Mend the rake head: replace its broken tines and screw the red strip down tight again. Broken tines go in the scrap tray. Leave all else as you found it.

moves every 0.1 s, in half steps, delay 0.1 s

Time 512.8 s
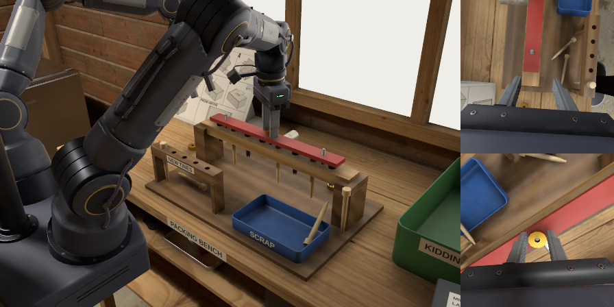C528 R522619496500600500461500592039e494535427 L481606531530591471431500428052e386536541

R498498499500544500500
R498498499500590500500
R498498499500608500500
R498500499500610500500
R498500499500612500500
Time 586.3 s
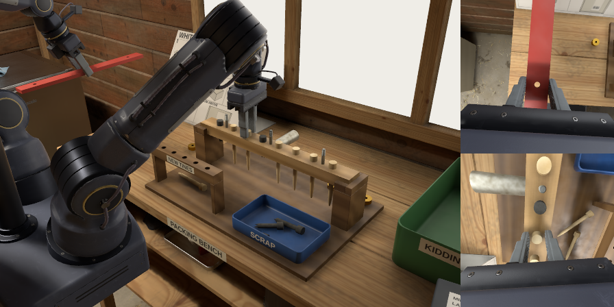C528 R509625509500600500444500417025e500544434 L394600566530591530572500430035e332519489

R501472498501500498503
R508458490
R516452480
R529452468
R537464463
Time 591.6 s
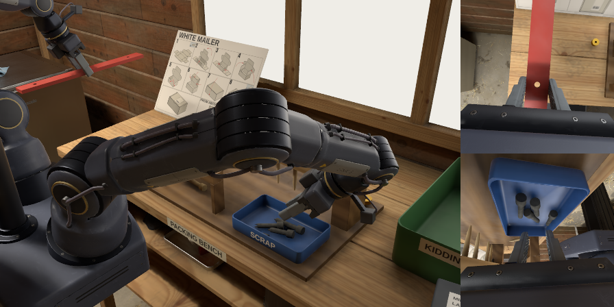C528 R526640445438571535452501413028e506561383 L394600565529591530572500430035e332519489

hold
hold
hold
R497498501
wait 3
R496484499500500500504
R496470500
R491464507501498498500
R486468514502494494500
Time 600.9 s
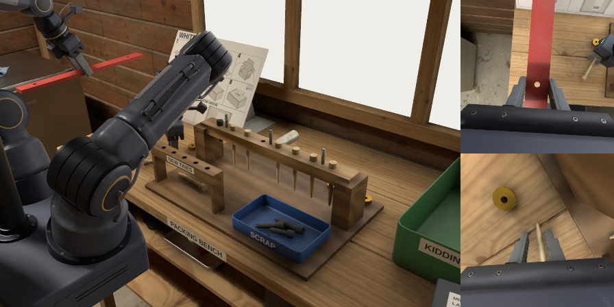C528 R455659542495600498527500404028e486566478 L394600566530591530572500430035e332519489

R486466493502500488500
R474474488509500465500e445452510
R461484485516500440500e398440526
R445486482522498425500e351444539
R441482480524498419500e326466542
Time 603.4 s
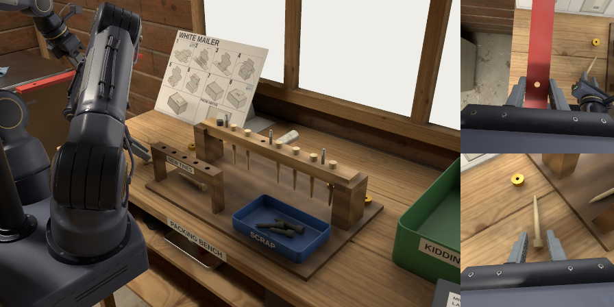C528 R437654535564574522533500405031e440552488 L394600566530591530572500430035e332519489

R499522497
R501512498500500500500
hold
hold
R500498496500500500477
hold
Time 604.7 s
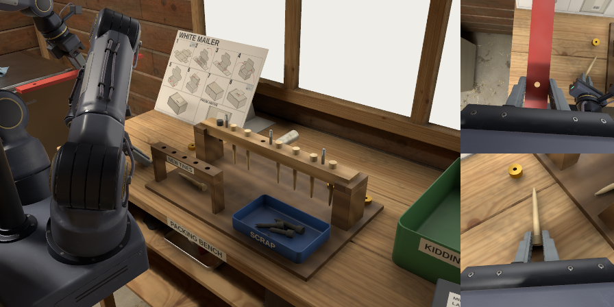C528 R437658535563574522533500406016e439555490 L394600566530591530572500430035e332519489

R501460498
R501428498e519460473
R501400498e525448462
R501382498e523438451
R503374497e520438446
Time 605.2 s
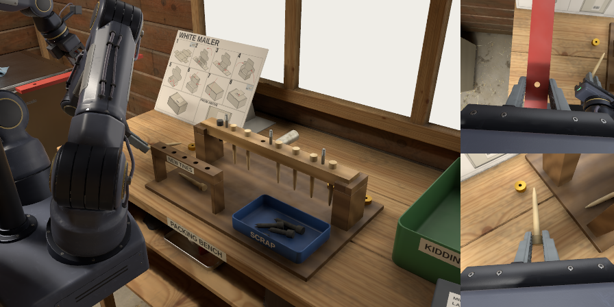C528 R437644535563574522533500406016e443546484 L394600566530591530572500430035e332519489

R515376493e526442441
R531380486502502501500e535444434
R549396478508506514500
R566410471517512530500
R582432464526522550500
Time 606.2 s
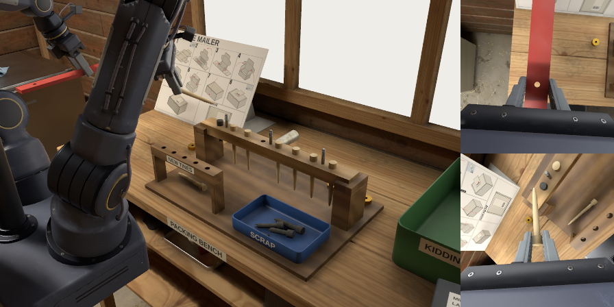C528 R468598522520592534495536407016e474522429 L394600566530591530572500430035e332519489

R601474457512528560500e535516434
R604474455507528560500
R603474453504528563500
R598474455502526563500
R587476460500526568500
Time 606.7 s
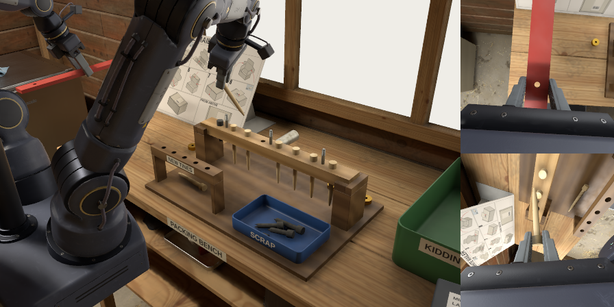C528 R497591510478587544451528418016e483526412 L394600566530591530572500430035e332519489

R577484465497524571500
R562512472496514545500
R549540478
R526546486
R507538494
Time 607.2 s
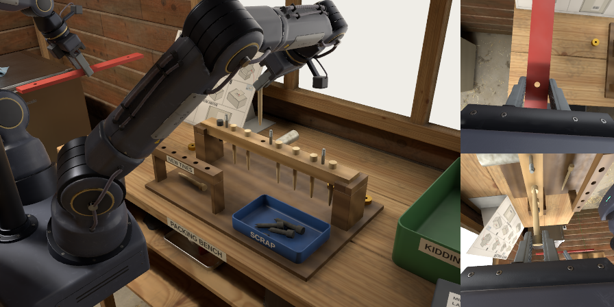C528 R517592501448570549431499428016e498538413 L394600565529591530572500430035e332519489

R499522497
hold
hold
hold
hold
R495512496
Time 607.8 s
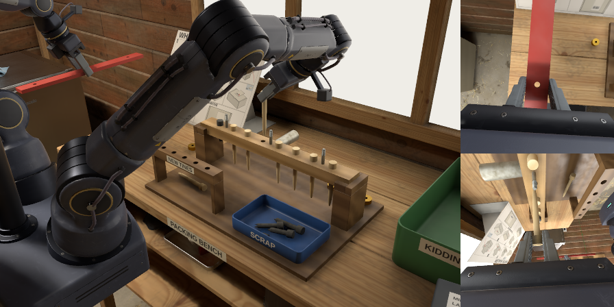C528 R518597501449571548431500428016e499540413 L394600565530591530572500430035e332519489

R493524495502500501500e508510490
R495534496
R499542497
R498558499
R498568499
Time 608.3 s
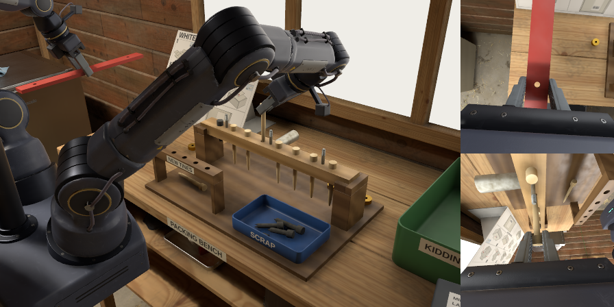C528 R518607500448570549431500428016e502542412 L394600565530591530572500430035e332519489

R499568497
R499562497
R499546497
R498530499500502500510
R499514497500502500509
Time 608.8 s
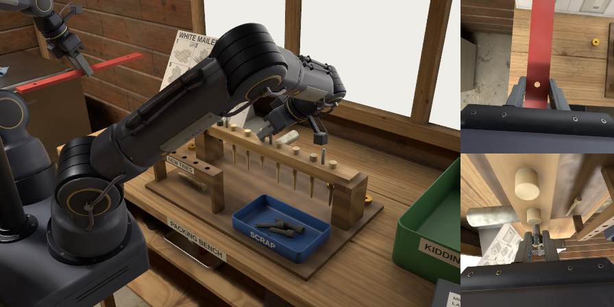C528 R517623500448570549431500428016e507549413 L394600565530591530572500430035e332519489

hold
R499500497
hold
hold
hold
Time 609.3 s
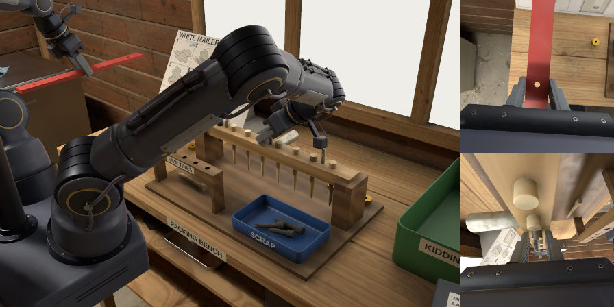C528 R518624500448570549431500428025e507549413 L394600565530591530572500430035e332519489

hold
hold
R497498501
hold
R498498499
hold
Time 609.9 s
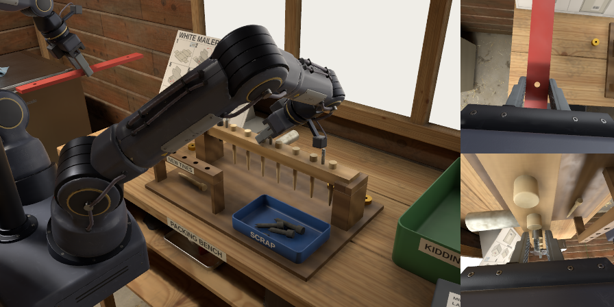C528 R517624500448570549431500428025e507549414 L394600565530591530572500430035e332519489

R499496497501500498503
R499484497
R496472500498500499500
R489468507495498496500
R482470515492496488500
R465480532483496477500
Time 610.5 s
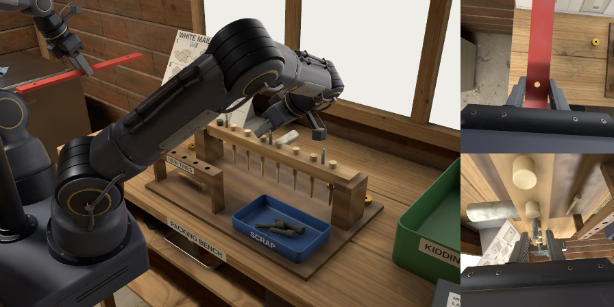C528 R517619501450572548431500428028e505546414 L394600565529591530572500430035e332519489

R448490549475494465500e462458550
R435492561469490457500
R430492563465488455500
R430490563464488454500
R435490559465488457500
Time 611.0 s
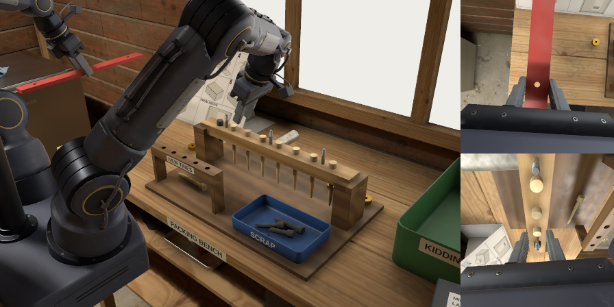C528 R503616514474593524437503422028e494535430 L394600565529591530572500430035e332519489

R448496547470490465500
R463508531479494475500
R480530514490496488500
R492546504497498497500
R498544499e512518513
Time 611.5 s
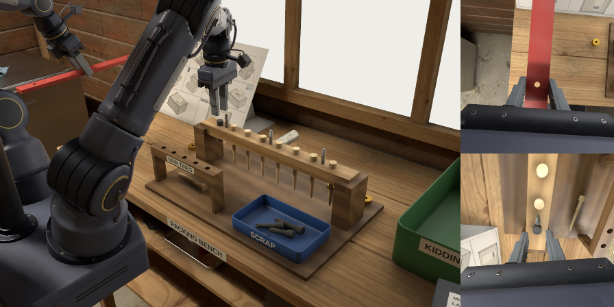C528 R491618526500600500444500417028e483535452 L394600566530591530572500430035e332519489

R499530497502500501480
R499516497
R499504497500500500500
hold
hold
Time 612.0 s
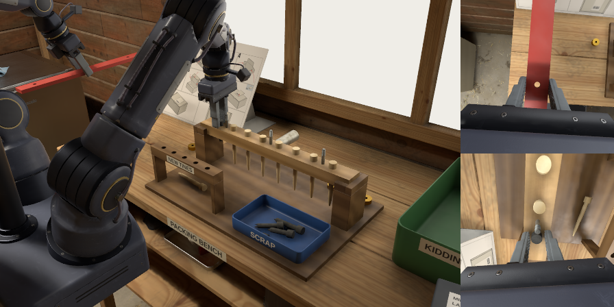C528 R491626526501600500444500417018e485537454 L394600566530591530572500430035e332520489

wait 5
R501500496
hold
hold
R501484496
R501464496
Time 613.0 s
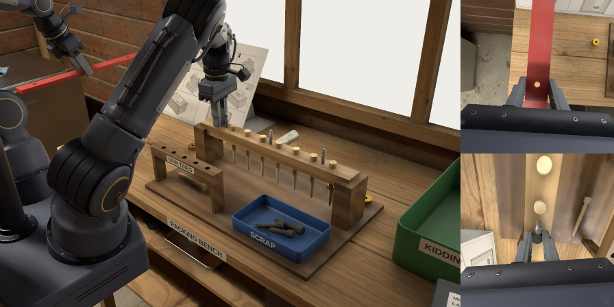C528 R491626526500600500444500417016e485537453 L394600566530591530572500430035e332519489

R500432496
R499402497
R499390497
R500390496
R504420484498496499500
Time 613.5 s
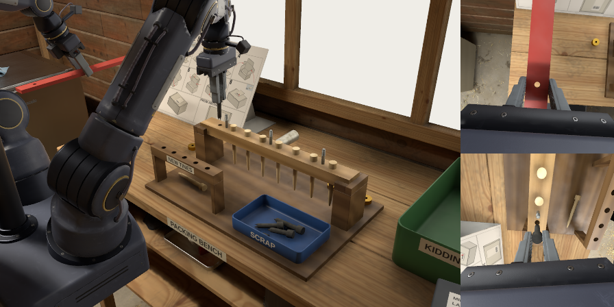C528 R491603526501600500444501417016e480531448 L394600566530591530572500430035e332520489

R511448470497484497500
R517484455490454492500e509496476
R523510444483426489500
R529532432476410489500
R534546421471404491500
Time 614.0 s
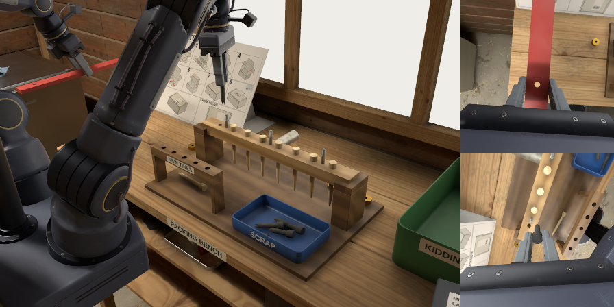C528 R495595517507600494474496404016e481529443 L394600566530591530572500430035e332520489

R536552413468404494500
R536552413465404498500
R536550413461404502500
R536550415457406506500e521506473
R537550411454406509500
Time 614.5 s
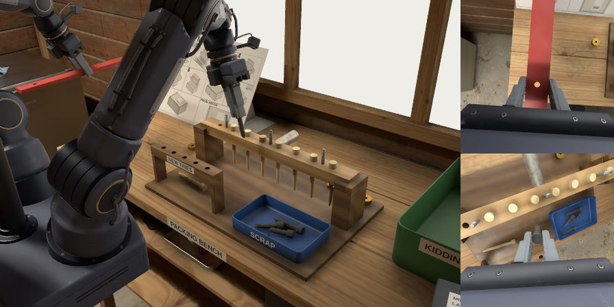C528 R504609495524594477558467426016e484529434 L394600566530591530572500430035e332520489

R535550413451408512500
R534550414448412513500
R536550413443414515500
R536550413439416520500
R533548416440422523500
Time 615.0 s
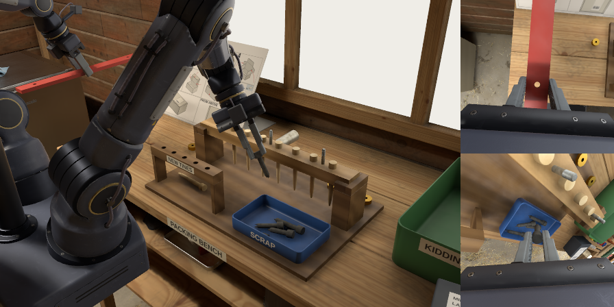C528 R515623471541583461591462515016e488531429 L394600566530591530572500430035e332519489

R528540429447436521500e525520496
R520530446458452516500
R513526464472470511500
R507526481485484507500
R502530490
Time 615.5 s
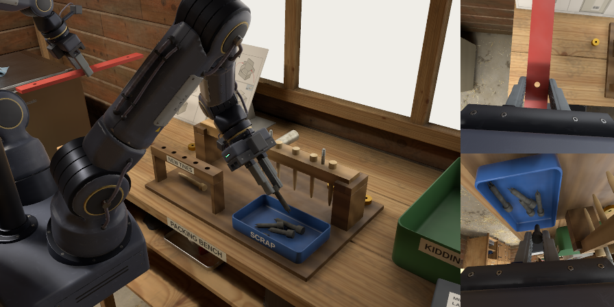C528 R522634454551571452571497570016e494535428 L394600565530591530572500430035e332519489

R500532496498498499512
R498520499500500500500
hold
hold
hold
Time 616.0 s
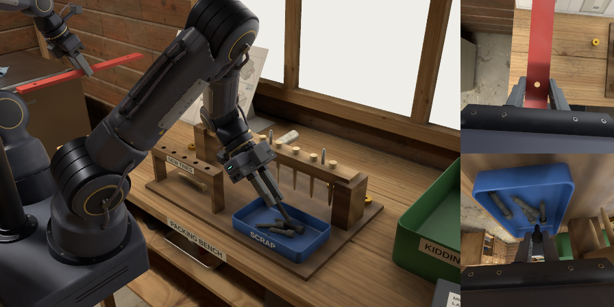C528 R522640453551570451569500572022e497539432 L394600566530591530572500430035e332519489

hold
hold
hold
hold
hold
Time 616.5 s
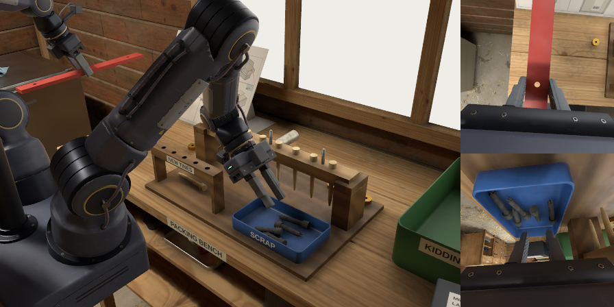C528 R522640453551570451569500572028e497539432 L394600566530591530572500430035e332519489

hold
hold
hold
hold
hold
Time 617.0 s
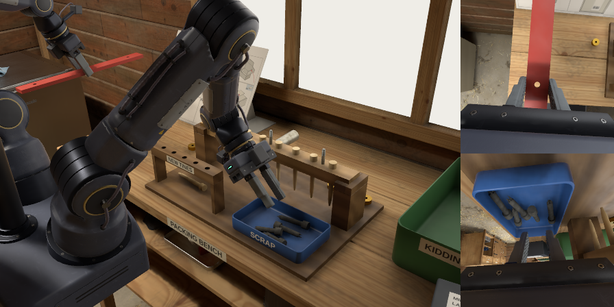C528 R522640453551570451569500572028e497539432 L394600566530591530572500430035e332519489

hold
hold
R499482497
R497464501
R485454518
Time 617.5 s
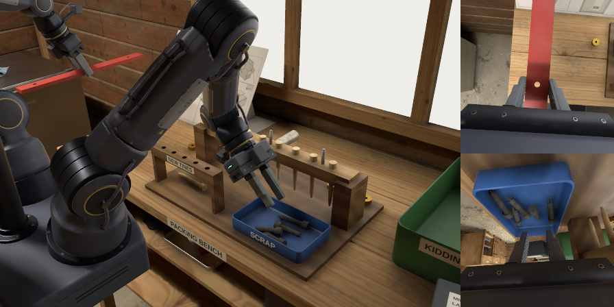C528 R522638453551570451569500572028e496538431 L394600566530591530572500430035e332519489

R472452541501502498500
R455456569499504497500
R441462589498506499500e493512564
R434464597498506499500e492518574
R430466598499506497500e483520581
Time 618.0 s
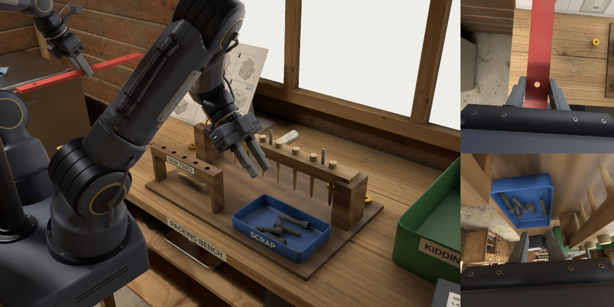C528 R513627468550570449571500570028e492536438 L394600566529591530572500430035e332519489

R425476594499508497500e476526587
R419488592496508499500e461524594
R414508581e446522595
R406526574501502498500e429520593
R405544561501502498500e435530584
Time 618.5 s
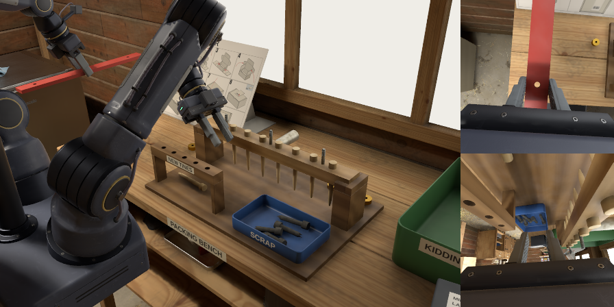C528 R491622494548568445575500566028e483542462 L394600566529591530572500430035e332519489

R407558551
R419570540
R433572531500502500500
R460562517
R485544505
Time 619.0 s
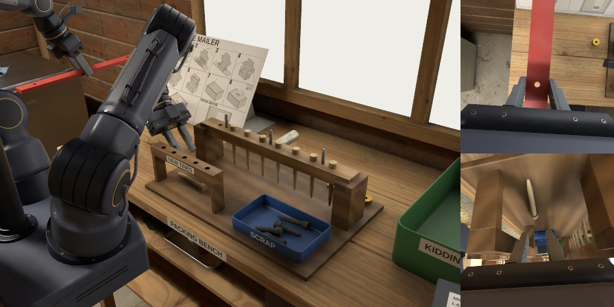C528 R468639508548567443576500564028e467555483 L394600566530591530572500430035e332519489

R498524499
hold
hold
hold
R499508497
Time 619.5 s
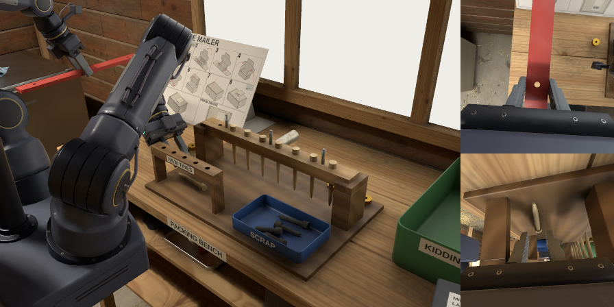C528 R466645509548567443577500564028e466559486 L394600566530591530572500430035e332519489

R499520497502498501500
R501532498
R501538498
R501540496
R504530495500500500500
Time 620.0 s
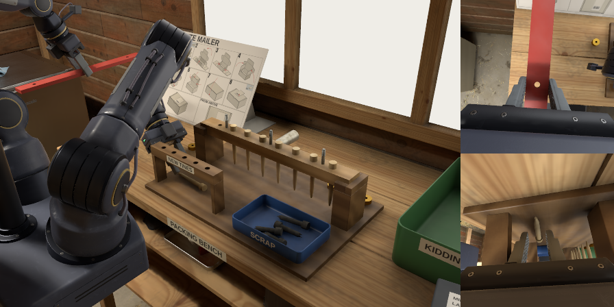C528 R465652509548568444576500565028e466562488 L394600566530591530572500430035e332519489

hold
R503504497
hold
R501500496502498501472
hold
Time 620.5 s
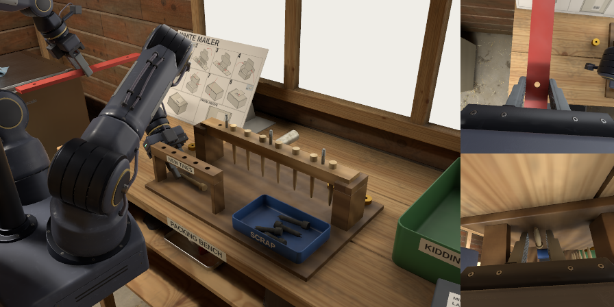C528 R466655509548567444576500565028e466565490 L394600566530591530572500430035e332519489

hold
hold
hold
hold
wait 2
R502484494
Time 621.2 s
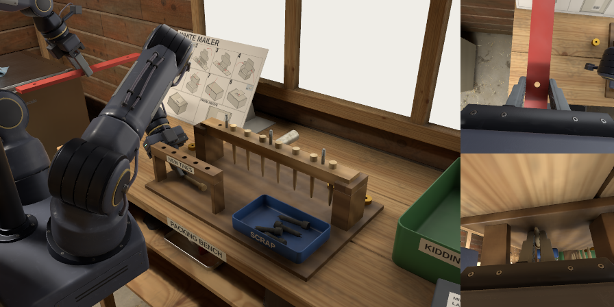C528 R466655509548567444576500565008e466565490 L394600566530591530572500430035e332519489

R501470496
R494462504503492503500e505478487
R484464515504484506500
R466474534505474508500
R452488548507464511500
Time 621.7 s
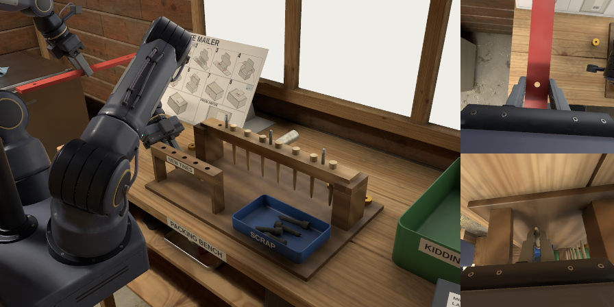C528 R463648512550570449570501571008e466560487 L394600566530591530572500430035e332520489

R446494553507458509500
R446494553508454507500
R443494551506452507500
R442496547505452504500
R438502541504452500500e458502510
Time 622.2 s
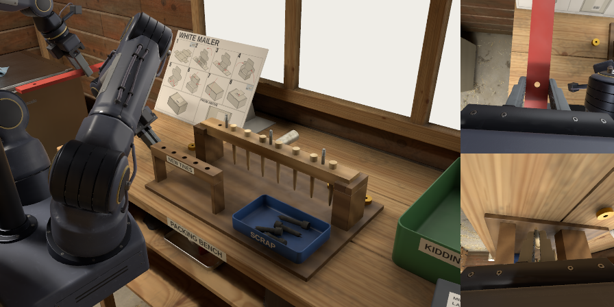C528 R448646527560576477535501594008e455558490 L394600566530591530572500430035e332520489

R434506533504452495500e453504510
R434510522503450491500e445504510
R432512515502450488500
R436514512500454487500
R443516509501460485500
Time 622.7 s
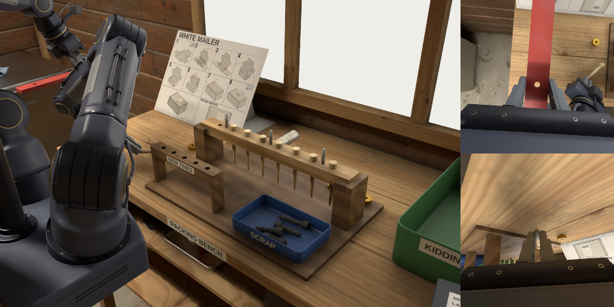C528 R430649535569572509489498599008e441559492 L394600566530591530572500430035e332519489

R463526503500474489500
R481536499500488496500
R494534500
R499524497502500501520
R501512498
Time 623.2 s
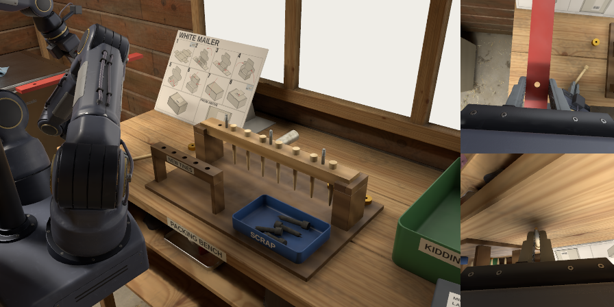C528 R423657536571567521472500596008e430564494 L394600566530591530572500430035e332519489

R501502498500500500500
hold
hold
hold
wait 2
R501482498500500500503
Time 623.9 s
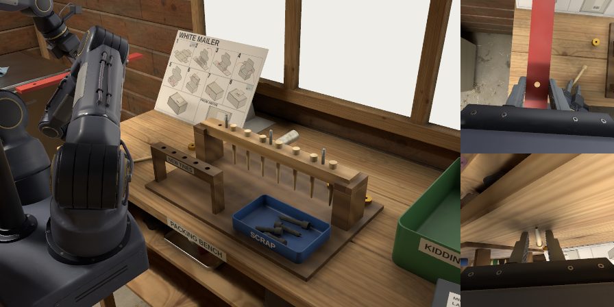C528 R423658536571567521472499596028e430565495 L394600566530591530572500430035e332519489

R501466498499500502500
R506464500499500508500e531474490
R515472501494500521500
R526486503484500549500
R534498506477500579500
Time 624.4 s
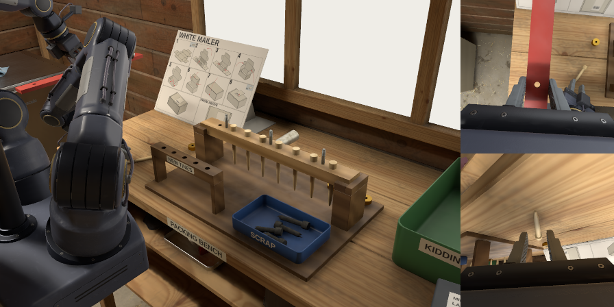C528 R424651537566573520472499596031e437559492 L394600566530591530572500430035e332519489

R540502508473500595500e697522458
R541498511471500600500e696564449
R543492512471500602500e671604448
R543486512471500600500
R535486509478500582500
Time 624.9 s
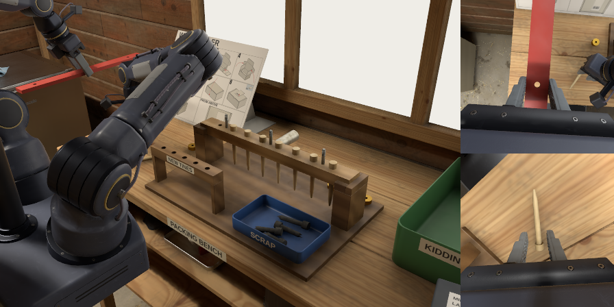C528 R435651540487599496472501596031e485569481 L394600566530591530572500430035e332519489

R524488505485500558500
R510494502493500531500
R503498499
R501500498499500502500
hold
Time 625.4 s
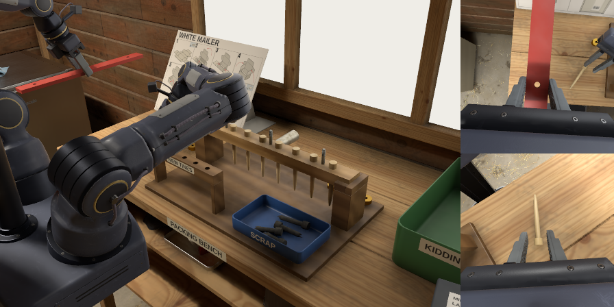C528 R440648541445582485472499596031e496587477 L394600566530591530572500430035e332519489

R499500497
hold
R499508497
R501520498499500497500
R501532498
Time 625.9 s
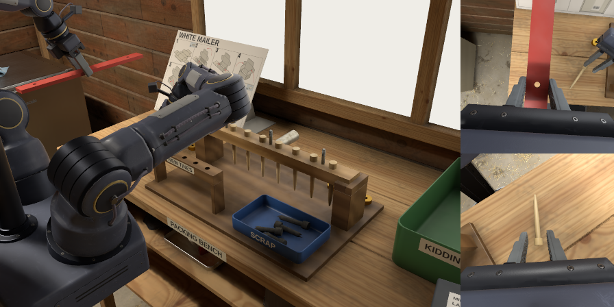C528 R440649542444582484472499596031e496588477 L394600566530591530572500430035e332519489

R501538498
R501534498
R501522498
R501510496
hold
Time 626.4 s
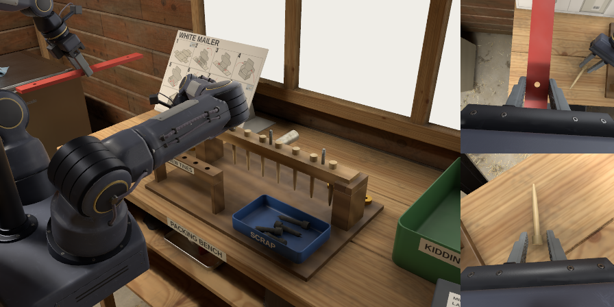C528 R441658542445582484472500596031e495592478 L394600566530591530572500430035e332519489

R499500497
R499498497500500500477
hold
R501498498
hold
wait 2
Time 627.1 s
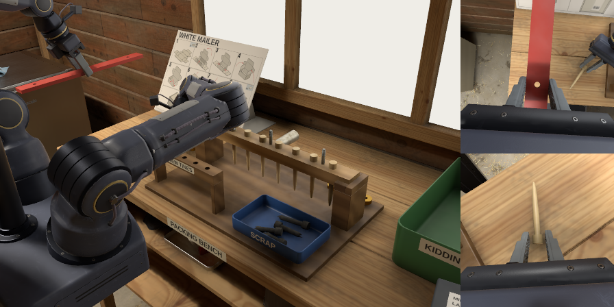C528 R441658542445582484472500596018e496592478 L394600566530591530572500430035e332519489

hold
hold
R499484497
R499466497
R500438494
R503416486499502497500e507454486
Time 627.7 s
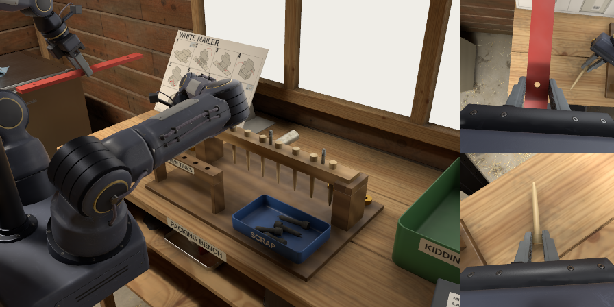C528 R441655542445582484472500596016e496590478 L394600566530591530572500430035e332519489

R511412476491508478500e495430490
R519420466481514454500
R526420454476522433500
R534416444475528418500
R546414445480530411500
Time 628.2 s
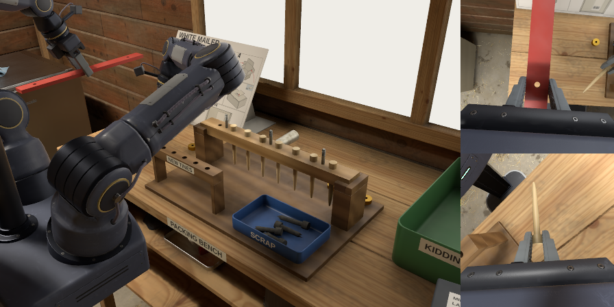C528 R445633534471593478486519597016e491567475 L394600566530591530572500430035e332519489

R559416451484530411500
R575420464490528417500
R592424477496524426500e427438490
R604432490499520434500e423444489
R609438500501516441500e427458494
